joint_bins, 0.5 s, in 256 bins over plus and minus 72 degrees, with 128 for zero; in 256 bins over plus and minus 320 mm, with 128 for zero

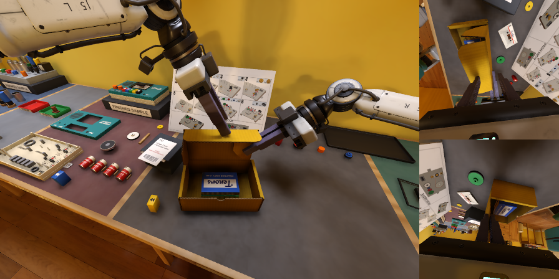R joints 93 69 -95 102 -47 58 -65, 471 -184 128, 11 75 -65, -99 12 -3, 6. L joints 114 8 -97 70 -50 73 -39, 475 -106 228, -7 -45 -89, 99 -15 0, 53. Torso joints 281. Base. Camera 153 -14 459, 75 -13 -65, -17 -99 0

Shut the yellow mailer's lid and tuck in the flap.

128 128 128 128 128 128 128 0 127 126 125 128 125 127 129 81 128 128 128 128
